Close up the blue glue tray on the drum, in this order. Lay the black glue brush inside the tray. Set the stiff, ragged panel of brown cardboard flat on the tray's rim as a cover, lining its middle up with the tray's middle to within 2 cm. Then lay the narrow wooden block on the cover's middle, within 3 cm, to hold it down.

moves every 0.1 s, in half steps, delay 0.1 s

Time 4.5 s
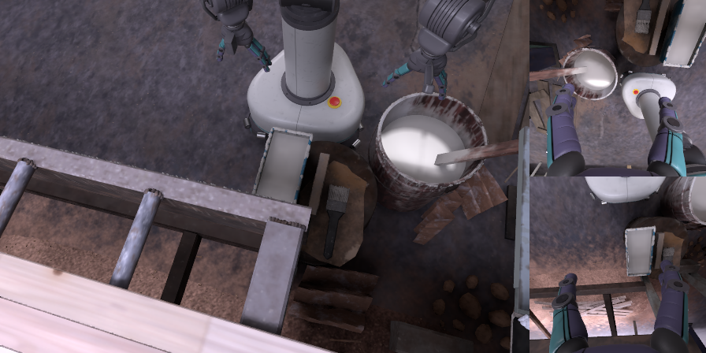C568 R478643365500600500597500474083t500450596i508549597m492549597e457580412 L556644345500600500403500526083t500550596i508451597m492451597e593596386

hold
L495508496t500496500i500504500m500504500
L489524490497500501500t500493500i500507500m500507500
L480544481492500503500t500490500i500510500m500510500
L469566472489498504500t500491501i500504501m500504501
L462580464488498503500t500479501i500516502m500516502
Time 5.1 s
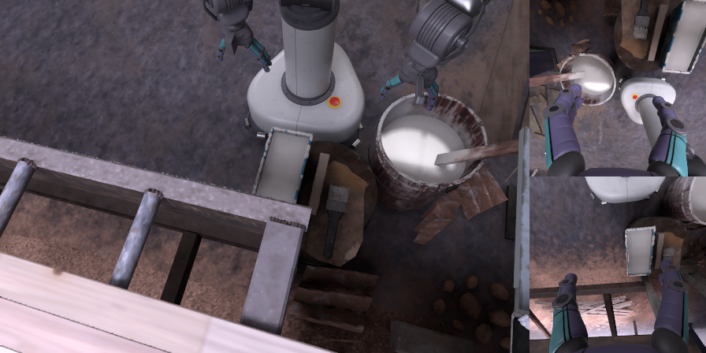C568 R478643365500600500597500474083t500450596i508549597m492549597e457580412 L551654341499600495403500526070t500540596i508459597m492459597e589597381

L461586461486498502500t500502500i500501500m500501500e462526455
L461588461485498504500t500503499i500501499m500501499e458534453
L459588460487498505500t500503499i500500499m500500499e453536455
L459588462487500505500t500478498i500517499m500517499e446538456
L459588462485500504500t500501499i500499499m500499499e444544459
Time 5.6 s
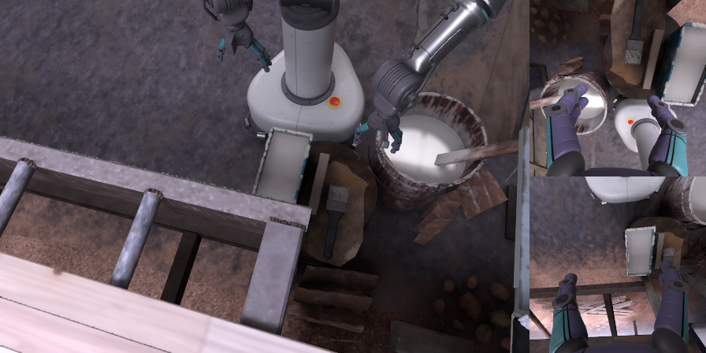C568 R478643365500600500597500474083t500450596i508549597m492549597e457580412 L540678330496598483403500524054t500533597i508467598m492467598e577606369

L459588460485498504500t500505499e442554463
L459588460487498505500t500512499e440560468
L460586463488498503500e442570474
L462582464488498503500
L469564472489500504500
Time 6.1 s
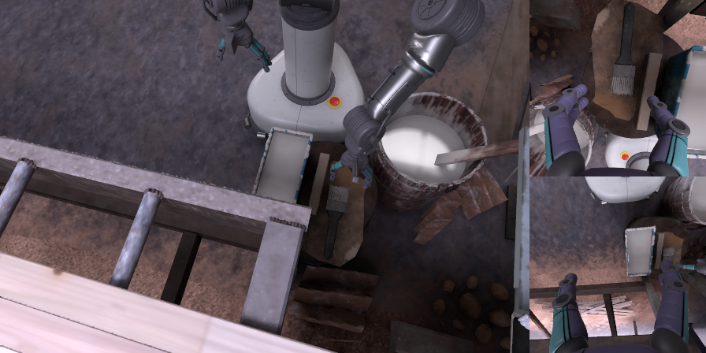C568 R478643365500600500597500474083t500450596i508549597m492549597e457579412 L529702319493595471403500523063t500538596i508463597m492463597e561623361

L482540482492500503500
L492522489
L495510493
L497504496498500499500
L498502499
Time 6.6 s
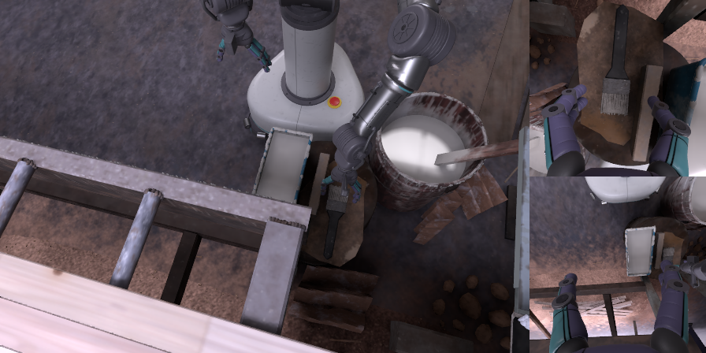C568 R478643365500600500597500474083t500450596i508549597m492549597e457579412 L526708316492594467403500523064t500538596i508463597m492463597e556630361

hold
L500500500
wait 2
L501516498t500497500i500503500m500503500
L503536495t500496500
L502550492t500489500i500508501m500508501
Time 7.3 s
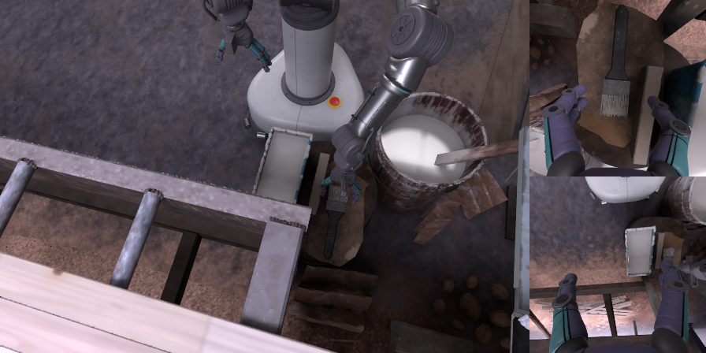C568 R478643365500600500597500474083t500450596i508549597m492549597e457580412 L526711315492594467403500523061t500537596i508464597m492464597e555634361

L502554492t500498500i500502500m500502500
L500548496t500496500i500505500m500505500
L499540497t500505500i500499500m500499500
L498534499t500502500
L499528502500498500500
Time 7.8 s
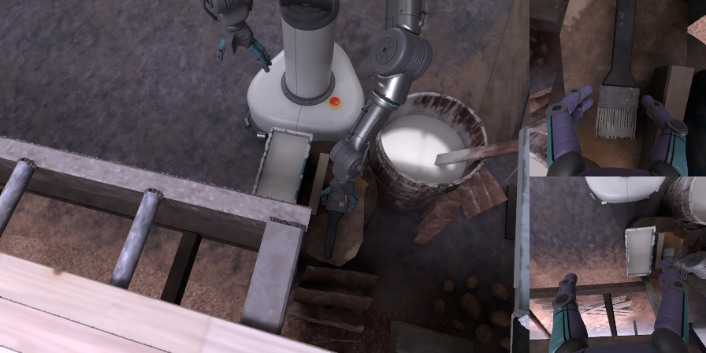C568 R478643365500600500597500474083t500450596i508549597m492549597e457580412 L526724314492594467403500523053t500533596i508468597m492468597e551648364

L499516502
hold
hold
Lt500498500i500501500m500502500
Lt500495500i500504500m500505500
hold
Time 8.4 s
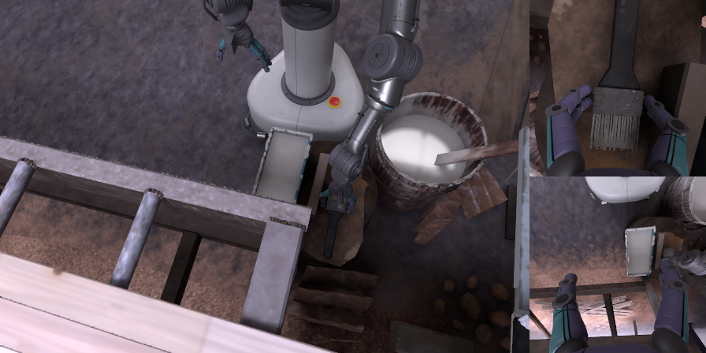C568 R478643365500600500597500474083t500450596i508549597m492549597e457580412 L526727314493594467402500522053t500532596i508468597m492467597e550650365

L500500500i500504500m500505500
Li500505500m500505500
Lt500503500i500501500m500506500
Li500499500
Lm500506501
hold
Lm500505500
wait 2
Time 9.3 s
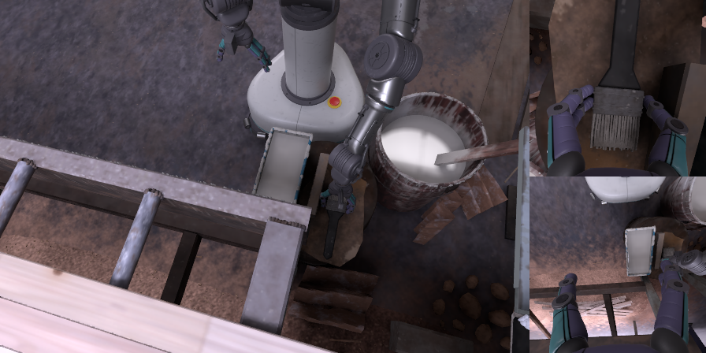C568 R478643365500600500597500474083t500450596i508549597m492549597e457580412 L526727314493594467402500522051t500533596i508470597m492471597e550650365

Lm500505500
Lm500505500
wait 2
Lm500505500
Lt500498500m500501500
Lt500490499i500506499m500507499
Lt500482497i500513498m500513498
Lt500478496i500516498m500518497
Lt500480496
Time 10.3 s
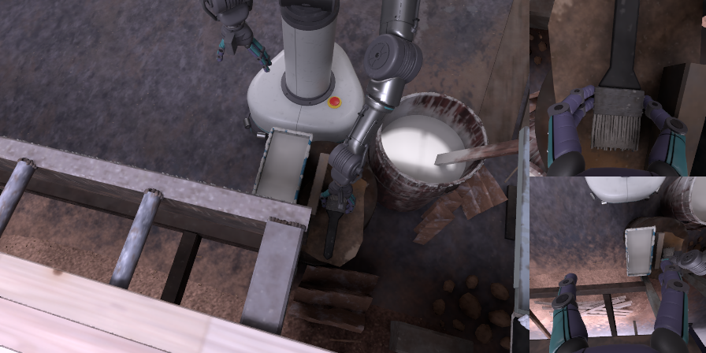C568 R478643365500600500597500474083t500450596i508549597m492549597e457580412 L526727314493594467402500522045t500529596i508472596m492472596e550650365

Lt500479495i500516497m500521495
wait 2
L501484507m500521496
L502464514
L506440525e526410479
L508422537e527396482
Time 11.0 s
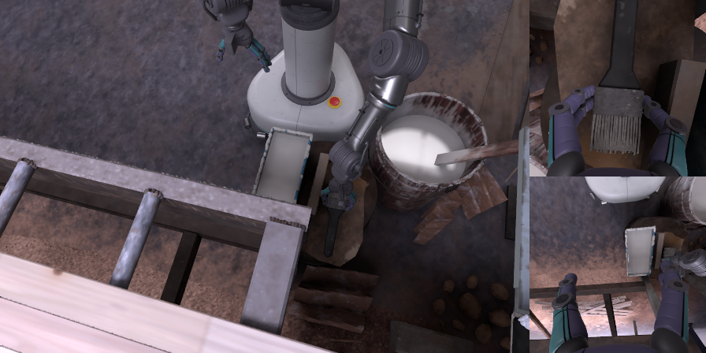C568 R478643365500600500597500474083t500450596i508549597m492549597e457580412 L526722316493594467403500522044t500529596i508473597m492473596e553639361

Re500500500 L496416549e514392494
L480426559502500501500e521420502
L458454559502502501500e548492501
L441478552500504500500e549548500
L432490547e525576503
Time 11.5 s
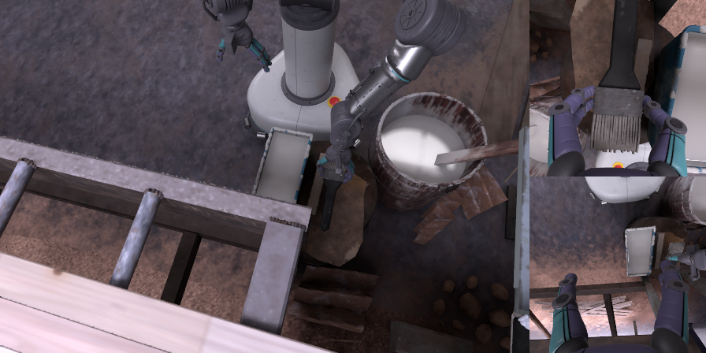C568 R478643365500600500597500474083t500450596i508549597m492549597e457580412 L521705330492594467403500523044t500529596i508473597m492473596e562628361

L422496551500502500500e493586505
L416500554e472584511
L416500554499502502500e457576515
L432504544e456558516
L457512528e467536513
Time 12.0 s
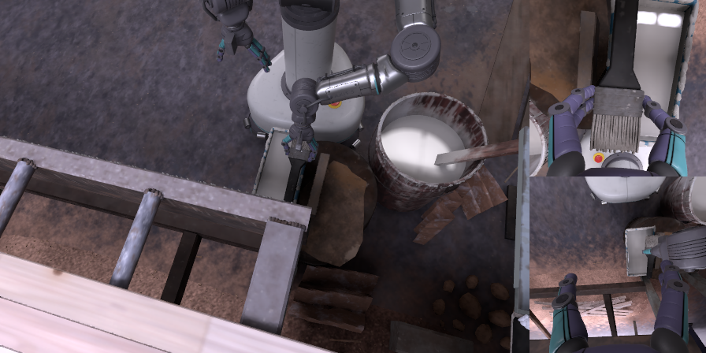C568 R478643365500600500597500474083t500450596i508549597m492549597e457580412 L499704344491594467403500525044t500529596i508473597m492473596e555648364

L478514514e480520508
Le491510505
hold
L499500502
hold
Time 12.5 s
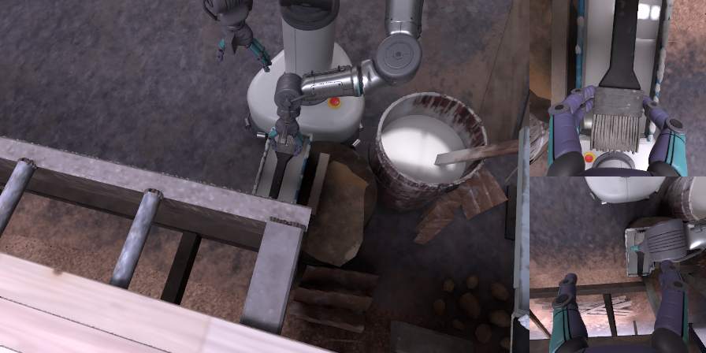C568 R478643365500600500597500474083t500450596i508549597m492549597e457579412 L495706347491594467403500525044t500529596i508473597m492473596e552651365

L502504501500502500500
L502514501500504500500
L502522501500504500500
L501524503
L502518501t500488498i500509499m500511498
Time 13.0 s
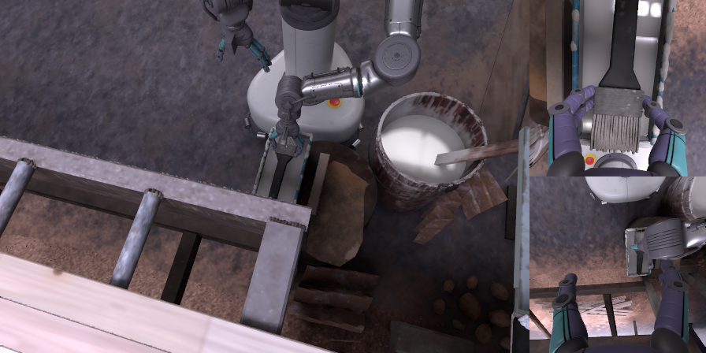C568 R478643365500600500597500474083t500450596i508549597m492549597e457579412 L495710347490594467404500528044t500529596i508473597m492473596e552653366

L500508500t500499500i500501500m500501500
L500502500t500501500i500499500m500499500
hold
Li500499500m500499500
Lt500501500i500499500m500499500
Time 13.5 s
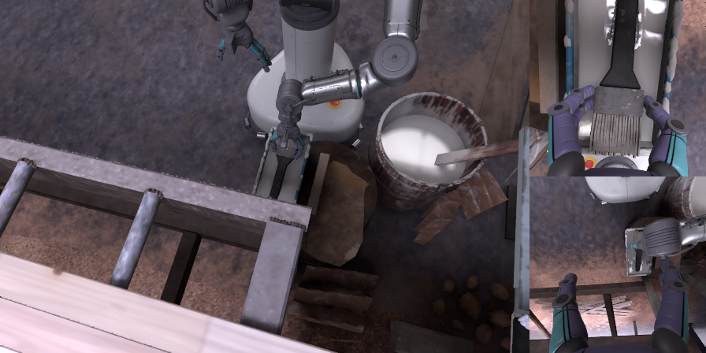C568 R478643365500600500597500474083t500450596i508549597m492549597e457579412 L495712347490594467404500528048t500531596i508472597m492472597e552654366

Lt500504500i500495500m500496500
Li500496500m500496500
Lt500502500
hold
Li500499500
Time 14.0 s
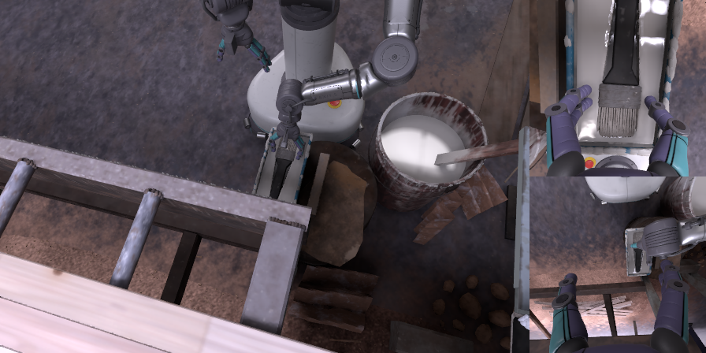C568 R478643365500600500597500474083t500450596i508549597m492549597e457579412 L495712347490594467404500528056t500534596i508468597m492468597e552653366

hold
hold
hold
hold
hold
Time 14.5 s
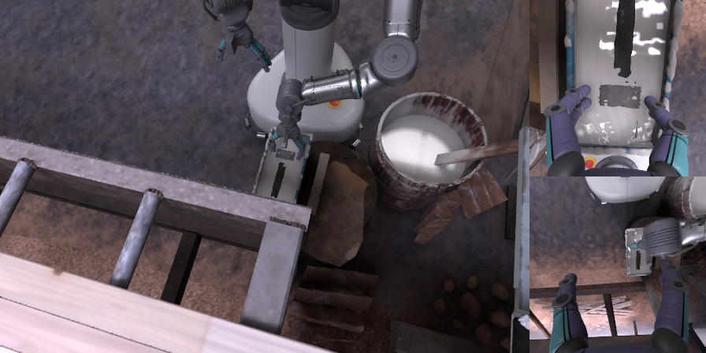C568 R478643365500600500597500474083t500450596i508549597m492549597e457579412 L495712347490594467404500528056t500534596i508467597m492467597e552653366

hold
hold
hold
hold
hold
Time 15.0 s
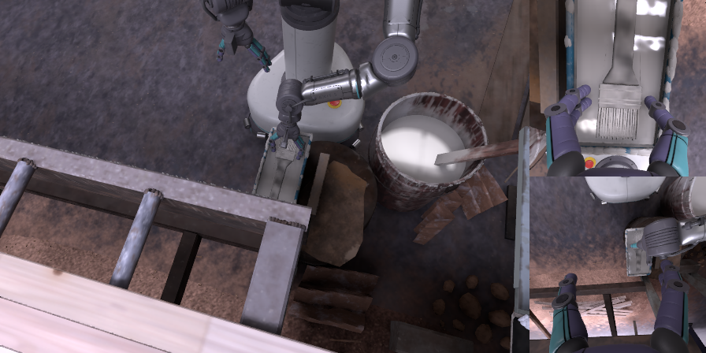C568 R478643365500600500597500474083t500450596i508549597m492549597e457579412 L495712347490594467404500528056t500534596i508467597m492467597e552653366

L500484500
L503470499t500498500i500502500m500502500
L520464490497500496500t500494500i500505500m500506500
L542466478495500493500t500491500i500509500m500509500
L562480468495500491500t500490500i500507500m500505500e552482494
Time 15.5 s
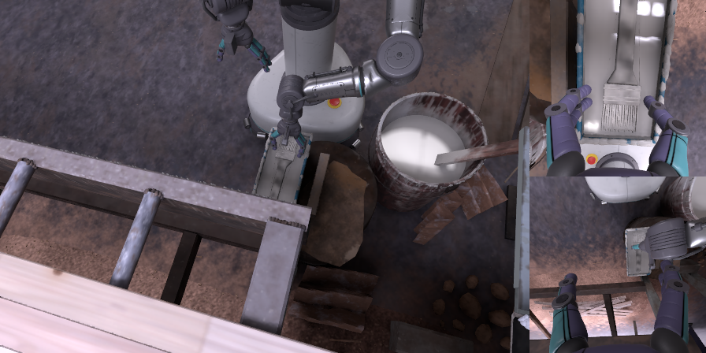C568 R478643365500600500597500474083t500450596i508549597m492549597e457579412 L498706345492594466404502528050t500531596i508470597m492470597e556649364

L577496460494500490500i500505500m500505500e558490499
L584502456493500488500i500505500m500505500e561488503
L585502457493502488500t500496500i500505500m500506500e556488505
L585502457492502489500t500499500i500501500m500501500
L580506459492500489500t500498500i500502500m500501500
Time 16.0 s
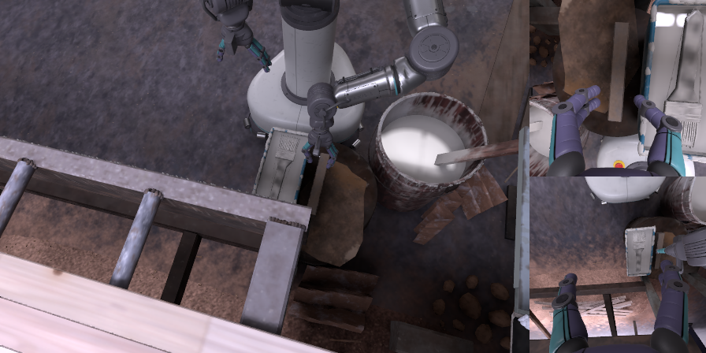C568 R478643365500600500597500474083t500450596i508549597m492549597e457580412 L520705334501592460405513528032t500522596i508478597m492478597e572646365

L568518466494500490500t500501500i500501500
L551532474495500493500i500501500
L528536485t500501500
L509532495499500497500
L502518501
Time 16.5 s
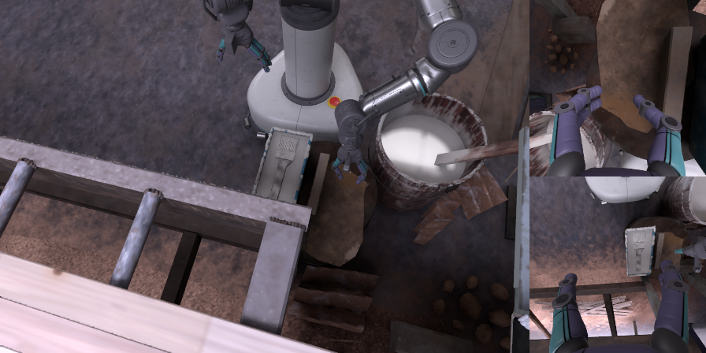C568 R478643365500600500597500474083t500450596i508549597m492549597e457580412 L534711327507589456406520527032t500522596i508479597m492478597e575647367

hold
hold
hold
L498514499
L498530499
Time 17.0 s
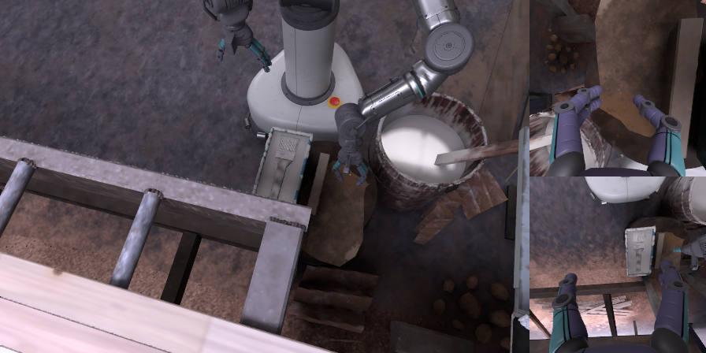C568 R478643365500600500597500474083t500450596i508549597m492549597e457580412 L534713327507589456406521527032t500522596i508479597m492478597e575648367

L500542500
L501548503
L501542503
L500530500
L500524500
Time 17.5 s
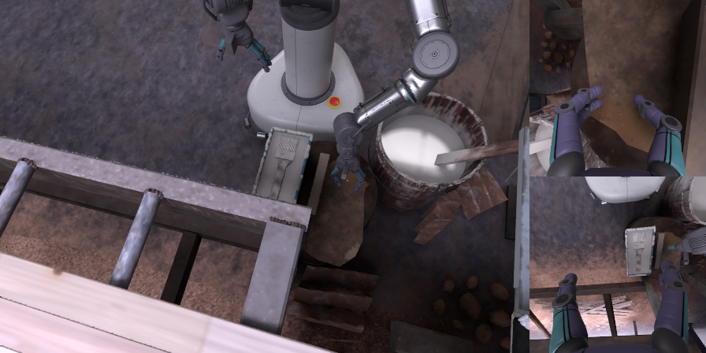C568 R478643365500600500597500474083t500450596i508549597m492549597e457580412 L534724327507589456406521527032t500522596i508479597m492478597e570654368

L500520500
L500512500
hold
Lt500503502
Lt500504502
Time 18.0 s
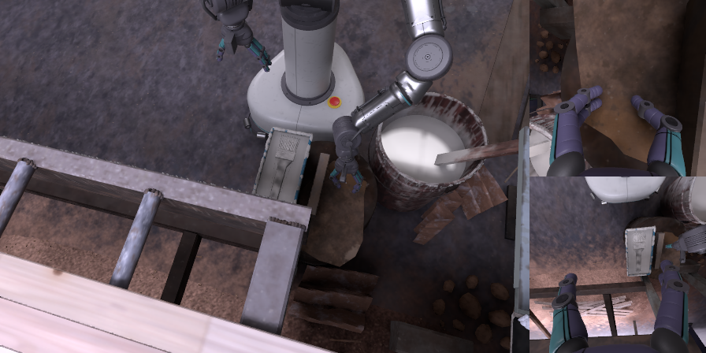C568 R478643365500600500597500474083t500450596i508549597m492549597e457580412 L533727327506589456406520528029t500519594i508479597m492478597e569655368

L506508501
L511510510t500505503
L514512522t500505503e517510511
L520512536t500506503
L526512546t500509503
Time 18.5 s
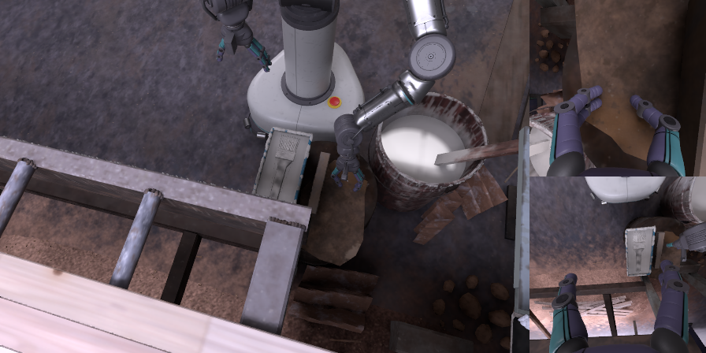C568 R478643365500600500597500474083t500450596i508549597m492549597e457580412 L535727330506589455406520527027t500517595i508479597m492478597e573656369

L528512552t500511502
L527512553t500512502
L528512552t500514502
L528512552t500514502
L526512546t500514502
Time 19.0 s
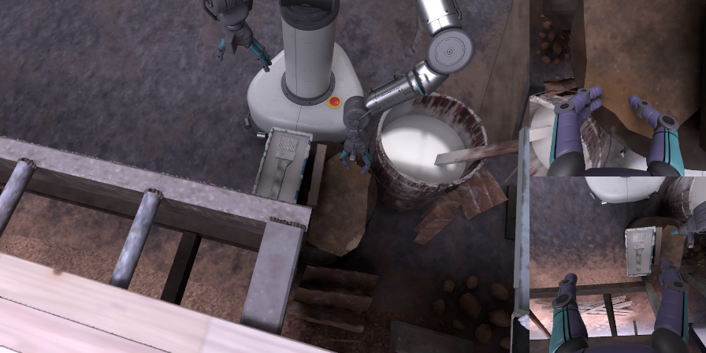C568 R478643365500600500597500474083t500450596i508549597m492549597e457580412 L541727342506589455406520527028t500518595i508479597m492478597e583655373

L522510537t500514502e523512522
L514496522t500514502e519508516
L505480509503500499500t500515502i500498500m500499500
L494460504506498505500t500514500i500496500m500496500
L486446506510498512500t500501499
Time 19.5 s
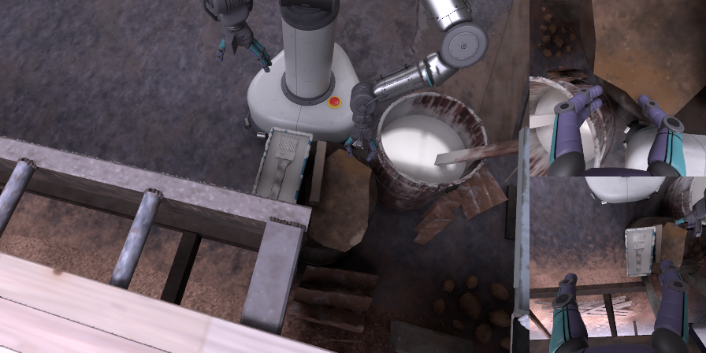C568 R478643365500600500597500474083t500450596i508549597m492549597e457580412 L544724349505590457406519527043t500532597i508478597m492478597e588654376

L478446509516498517500t500493499m500497500
L471452510521498521500t500491499
L452468517516498517500
L437486520507498508500t500497500
L446496518503500504500
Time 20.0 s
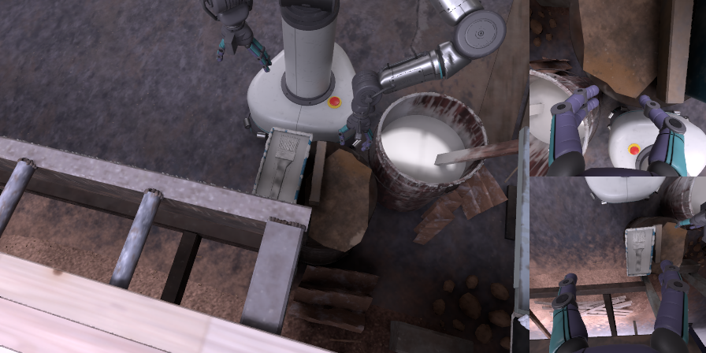C568 R478643365500600500597500474083t500450596i508549597m492549597e457580412 L535712352493595470404501527041t500527596i508475597m492475597e587650373

L468500511
L481502506
L489502504
L495502502
L497500501
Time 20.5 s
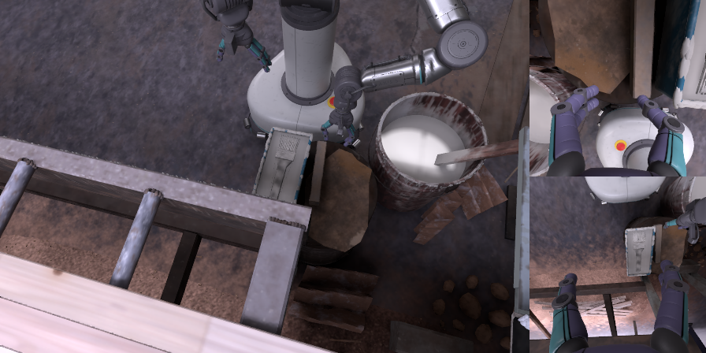C568 R478643365500600500597500474083t500450596i508549597m492549597e457580412 L528712355492595470404500527040t500526596i508475597m492475597e583651371

hold
hold
hold
L504502487497500496500t500497500i500503500m500503500
L511504472495500493500
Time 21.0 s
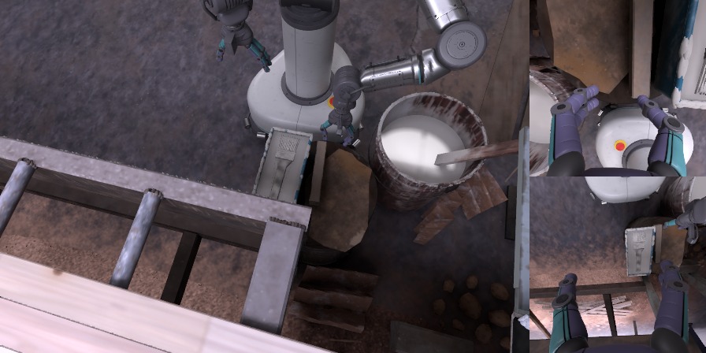C568 R478643365500600500597500474083t500450596i508549597m492549597e457580412 L527712354492595470404500527040t500526596i508475597m492475597e582651371

L518506453489500490500t500490498i500508499m500508499e497502501
L525508434486502487500t500498500i500502500m500502500
L529510423486502484500t500494499i500505499m500504499
L529510423486500484500t500502501i500498501m500499501
L522520437488502488500i500498500
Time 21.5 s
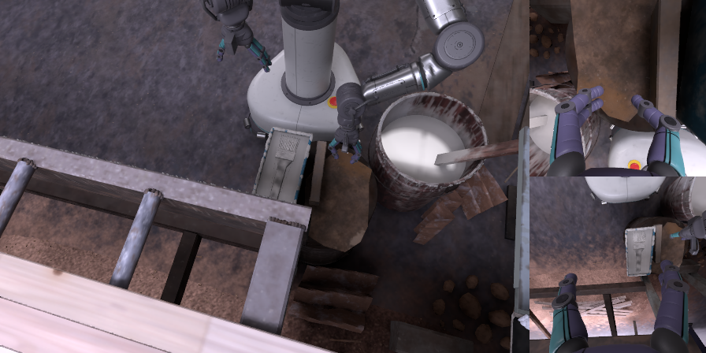C568 R478643365500600500597500474083t500450596i508549597m492549597e457579412 L534715338503592460405514527027t500519596i508481596m492480596e580651370

L514530453493502492500
L505536471495500496500i500499500m500499500
L502538483
L500534491
L500526496
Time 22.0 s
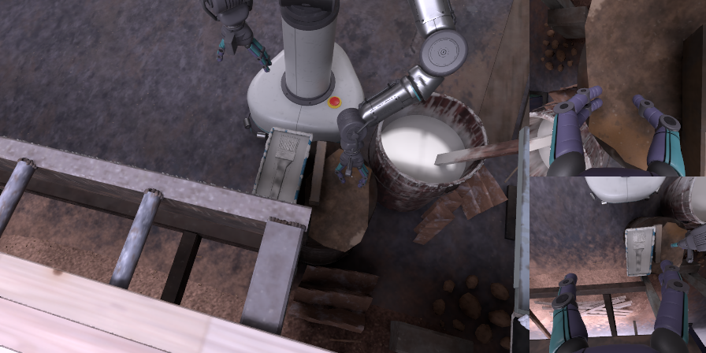C568 R478643365500600500597500474083t500450596i508549597m492549597e457579412 L536724328507589455406521526031t500521596i508479597m492479597e574655369

L500522500
L501520503
L507516512t500502500
L517514524
L522512533t500506502
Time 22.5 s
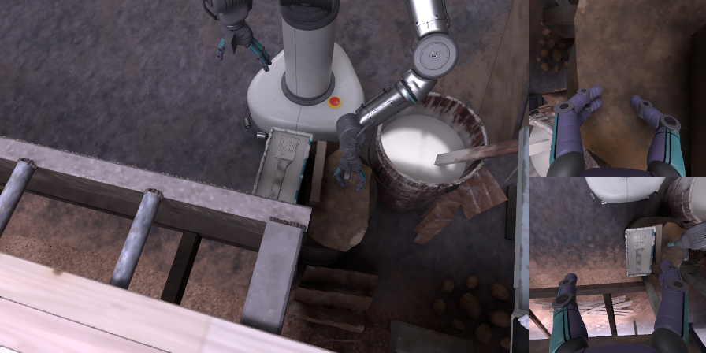C568 R477643365500600500597500474083t500450596i508549597m492549597e457579412 L536727329506589455406520526027t500517594i508479597m492479597e574656370

L524510536t500508503
L525510539t500509503
L525510539t500511503
L524510538t500512503e525508517
L520510532t500513503
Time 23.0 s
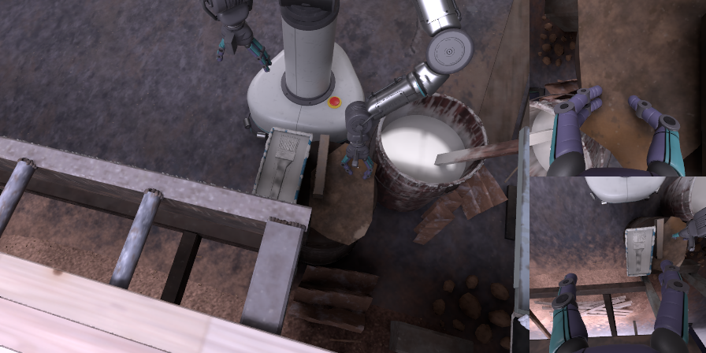C568 R478643365500600500597500474083t500450596i508549597m492549597e457579412 L542727338506589455406520526027t500517594i508479597m492479597e582656373

L514512520t500514503
Lt500514503
L504512506t500514503
Lt500515503
L504512506t500516503
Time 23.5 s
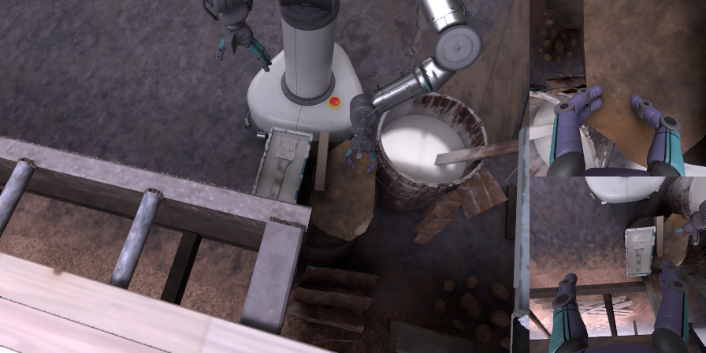C568 R478643365500600500597500474083t500450596i508549597m492549597e457579412 L544727341506589455405520526028t500518595i508479597m492479597e584656374

L510512512
L519514516t500517502
L524514519t500517502
L525516521
L525516521
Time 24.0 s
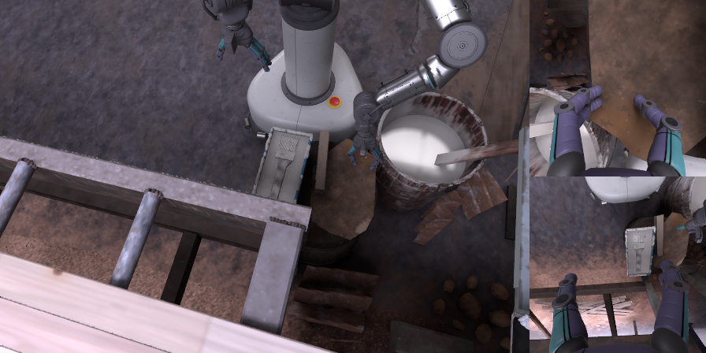C568 R477643365500600500597500474083t500450596i508549597m492549597e457579412 L547726343506589454405519526035t500525596i508479597m492479597e588655376

L523514518t500510501
L516502512t500507501
L510484507504500495500t500508500i500499500m500499500
L496466503505498504500t500494499i500504499m500504499
L485454504506494514500t500482497i500509498m500509498
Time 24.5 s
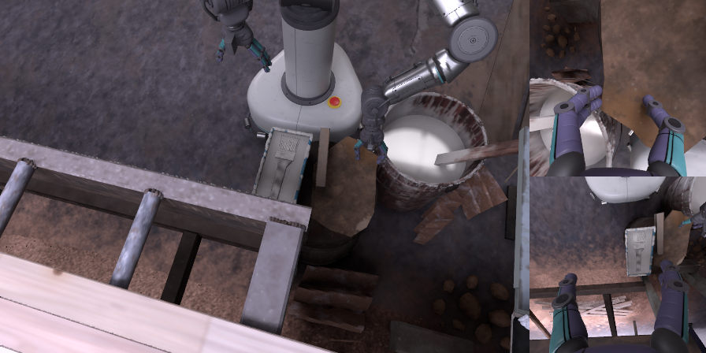C568 R478643365500600500597500474083t500450596i508549597m492549597e457580412 L550724346506590457405518526045t500535597i508478597m492478597e592652377

L479458503511490523500t500476495i500513496m500513496
L476466504515490529500t500502500i500494501m500494501
L474470503515490532500t500507501
L471472504515488529500t500503501i500494502m500494502
L461476508512490526500t500501500i500496500m500496500
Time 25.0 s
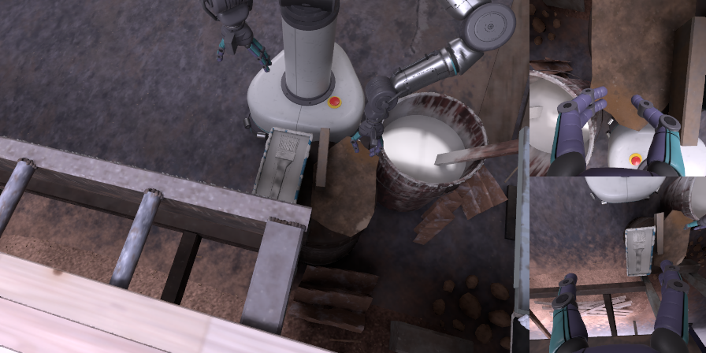C568 R478643365500600500597500474083t500450596i508549597m492549597e457579412 L544714347487593467402492518034t500524596i508479597m492479597e595647378

L444484510510492520500t500501500i500497500m500497500
L426492515505496512500e466536488
L418500518e453562495
L437504516e458554499
L462502510e473532500
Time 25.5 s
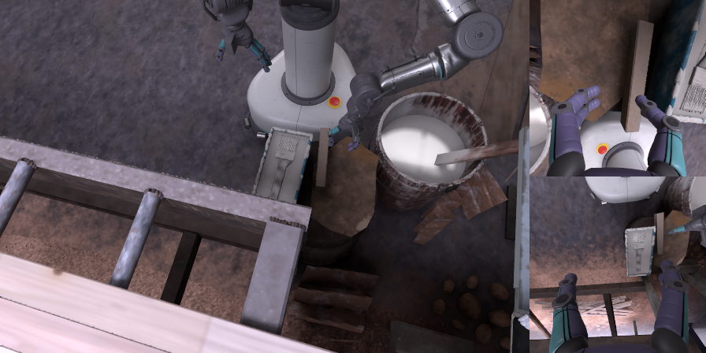C568 R478643365500600500597500474083t500450596i508549597m492549597e457579412 L526711351476593472403479512037t500525596i508476597m492476597e587656376

L479500506e485516499
L488500503e491510500
L493500501
hold
hold
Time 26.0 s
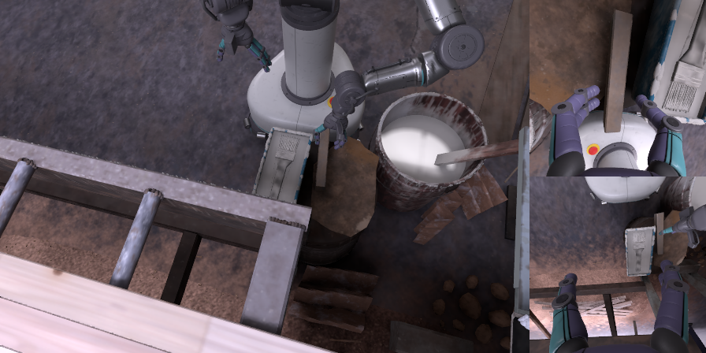C568 R478643365500600500597500474083t500450596i508549597m492549597e457580412 L522711352477593472403479512038t500525596i508476597m492476597e584659376

L497512501
L496524500
L496532500
L496534500500502500500
L496532500
